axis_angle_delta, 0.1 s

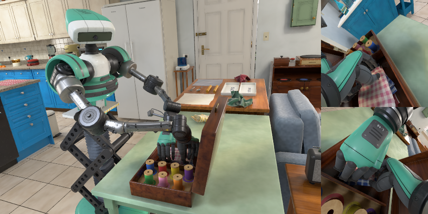R 572 -196 50, -1 -1 -100, 0 100 -1, 21, tips 15 29 124, 21 65 125, 4 65 125, -13 64 121, -28 66 109. L 482 -198 45, 2 0 -100, -1 100 0, 21, tips 15 -29 124, 21 -65 125, 4 -64 126, -13 -64 122, -27 -65 109. Base. Camera 810 -987 564, -37 87 -32, 93 36 -9

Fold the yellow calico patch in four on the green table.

right gripper: 2.0; thumb: 0.0 0.1 0.0; index: 0.0 0.0 0.0; middle: 0.0 0.0 0.0; ring: 0.0 0.1 0.0; little: 0.0 0.1 0.0
left position: 0.0 0.0 0.0; gripper: 2.0; thumb: 0.0 -0.1 0.0; index: 0.0 -0.1 0.0; middle: 0.0 0.0 0.0; ring: 0.0 -0.1 0.0; little: -0.1 -0.1 0.0
base: 0.0 0.0 0.0
